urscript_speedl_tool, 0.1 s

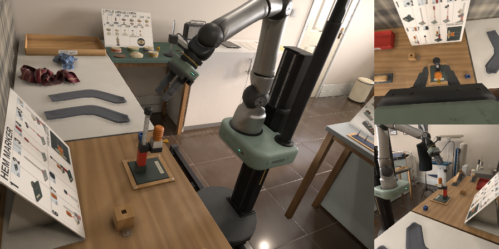R -22 349 750, -53 81 -26, -44 0 90, 43. Camera 1471, 8 51 85, 99 -16 0

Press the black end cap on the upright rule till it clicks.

speedl(in_tool([-0.006, -0.001, -0.118, 0.00, 0.00, 0.00]), a=5)
rq_move(156)
